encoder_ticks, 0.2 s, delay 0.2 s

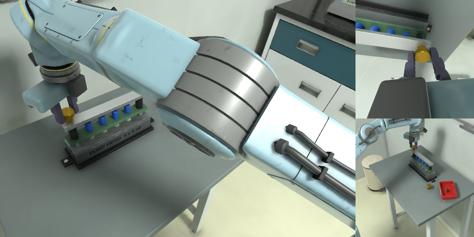R joints -29 67 -38 40 6 96 134, 730 222 151, 0 0 -100, -39 92 0, 28. Torso joints 530. Camera 297 335 527, 50 -52 -69, -65 -75 8
1714,2815,1615,2504,2120,3135,3573,28,530

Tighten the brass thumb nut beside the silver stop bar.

1709,2813,1607,2514,2128,3131,3610,41,530
